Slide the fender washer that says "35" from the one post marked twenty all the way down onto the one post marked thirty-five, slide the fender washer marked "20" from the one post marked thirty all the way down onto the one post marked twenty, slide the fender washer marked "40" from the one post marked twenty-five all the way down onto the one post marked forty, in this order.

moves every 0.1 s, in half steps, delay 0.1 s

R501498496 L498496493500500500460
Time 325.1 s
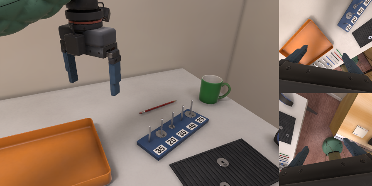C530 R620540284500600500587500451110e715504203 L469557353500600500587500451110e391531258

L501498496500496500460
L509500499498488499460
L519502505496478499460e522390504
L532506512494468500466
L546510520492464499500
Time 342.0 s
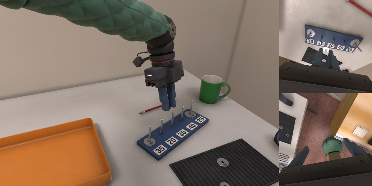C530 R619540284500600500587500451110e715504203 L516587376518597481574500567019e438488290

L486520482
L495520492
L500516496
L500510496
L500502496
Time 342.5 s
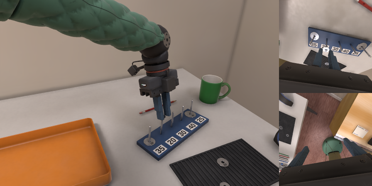C530 R620540284500600500587500451110e715504203 L514593373517597481574500567019e434490288

hold
L501496498
L501496498
hold
hold
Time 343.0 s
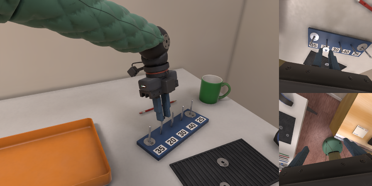C530 R620540284500600500587500451110e715504203 L513593373517597481574500567019e434490288

L501496496
L501498496
L501502496
L501504496
L501508498
L499514497
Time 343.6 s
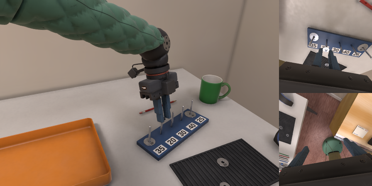C530 R620540284500600500587500451110e715504203 L514595373517597481574500567019e434491289

L500524496
L500530496
L501534498
L501536498
L501534496
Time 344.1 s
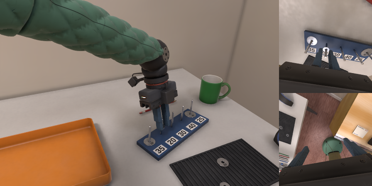C530 R620540284500600500587500451110e715504203 L514604373517597481574500567019e436494291

L501526498e523512519
L499516497
L499508497
hold
hold
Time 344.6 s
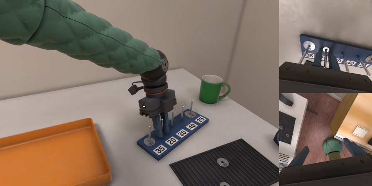C530 R620540284500600500587500451110e715504203 L514609373517597481574500567019e437495293

hold
L501496496500500500511
hold
hold
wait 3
L501482498
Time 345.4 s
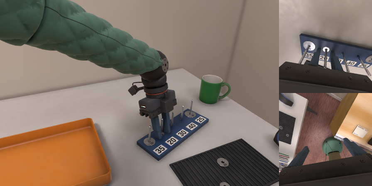C530 R620540284500600500587500451110e715504203 L514609373517597481574500567030e437495293

L501464498500500500520
L501440496
L500424496
L501416498
L506422502
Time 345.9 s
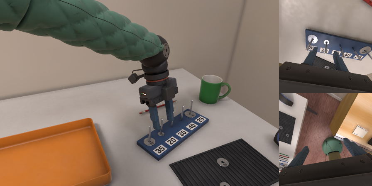C530 R620540284500600500587500451110e715504203 L514596373518597481574500567050e435492290

L525442520
L545462540
L564482556
L570494563
R501496496 L573498566
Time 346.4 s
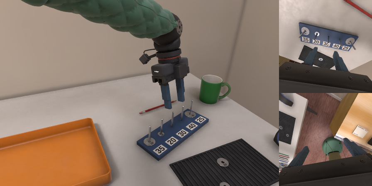C530 R620540284500600500587500451110e715504203 L526586384517596480574501567050e449488296

L573498566
R500496494 L569504560
L557510552
L539518534e556552538
L517520513e524550526
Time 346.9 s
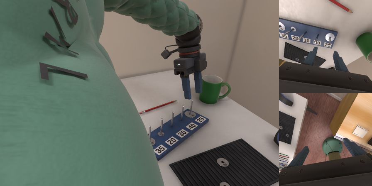C530 R620540284500600500587500451110e715504203 L542589399517596480574501567050e468494306

L502512501e515532516
R497496497 L499500497
hold
R503498497
L501498498
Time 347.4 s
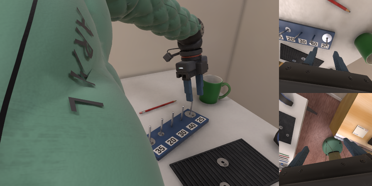C530 R620540284500600500587500451110e715504203 L542591400518597481574500567050e468496307

L501508498
L499522497
L499540497
L499554497
L501558496
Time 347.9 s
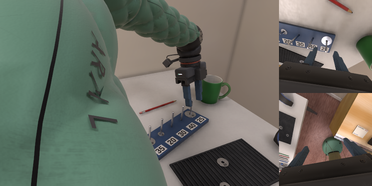C530 R620540284500600500587500451110e715504203 L542599400518596480574500567050e469500309

L501554496
L501536496
L499518497
L499504497
hold
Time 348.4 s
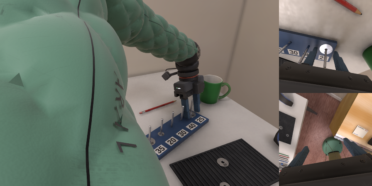C530 R620540284500600500587500451110e715504203 L542609400518596480574500567050e470504310

L501498496502500501479
hold
hold
hold
hold
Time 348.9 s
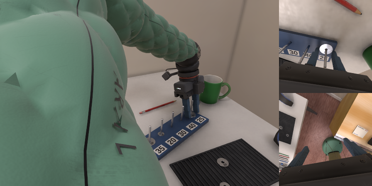C530 R620540284500600500587500451110e715504203 L542609400517597481574500567039e470504310

L499498497
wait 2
L500494496
L500490496
L501480496
L501472496
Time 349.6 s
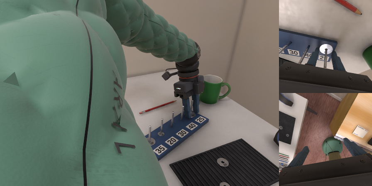C530 R620540284500600500587500451110e715504203 L542608400517597481574500567039e469503310

L501468496
L499464497
L501460498
L501458498
L501458498
